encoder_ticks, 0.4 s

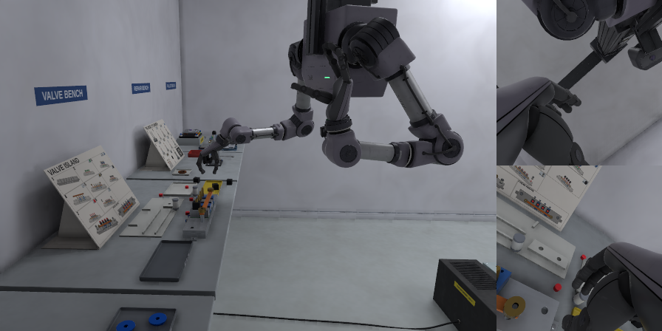R joints -20 29 112 4 -58 41, 383 -429 143, 1 1 -100, 92 -40 0, 36, tips 15 21 124, 23 72 125, 5 73 125, -11 40 66, -27 38 59. L joints -40 11 137 7 69 5, 244 277 573, 76 -18 62, 61 -13 -78, 96, tips 15 12 123, 26 -105 124, 5 -106 125, -16 -106 122, -40 -102 103. Torso joints 668. Base. Camera 627 1081 545, -26 -93 -24, -96 27 1
1818,2373,3317,2095,1383,2512,36,15,21,124,23,72,125,5,73,125,-11,40,66,-27,38,59,1591,2178,3612,2132,2832,2100,96,15,12,123,26,-105,124,5,-106,125,-16,-106,122,-40,-102,103,668,0,0,2048

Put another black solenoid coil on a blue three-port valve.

1813,2400,3291,2024,1318,2720,36,15,20,124,23,72,125,5,73,125,-12,41,65,-27,37,59,1592,2177,3612,2132,2831,2100,96,15,12,123,26,-105,124,5,-106,125,-16,-106,122,-40,-102,103,668,0,0,2048
